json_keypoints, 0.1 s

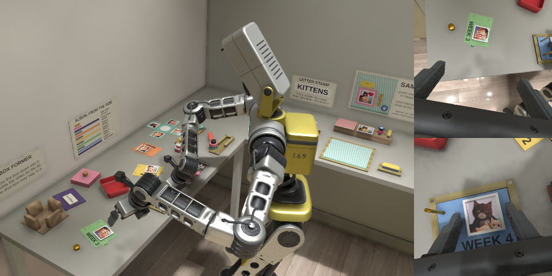R 431 16 25, 52 -23 -82, -40 -92 0, 66. L 466 356 204, 43 -37 -82, -65 -76 0, 110. Base. Camera 142 1226 1007, 9 -86 -50, -99 -11 3
{"right": {"points": [368.4, 43.6, 123.9, 448.5, 55.8, 25.5, 414.1, -23.2, 25.3]}, "left": {"points": [413.9, 400.9, 302.3, 423.3, 306.8, 203.9, 508.2, 405.2, 203.7]}, "base": [0.0, 0.0, 0.000]}

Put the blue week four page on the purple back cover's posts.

{"right": {"points": [367.8, 43.9, 129.0, 447.8, 56.5, 30.6, 413.5, -22.5, 30.2]}, "left": {"points": [413.9, 401.0, 302.3, 423.3, 306.8, 203.9, 508.2, 405.3, 203.7]}}
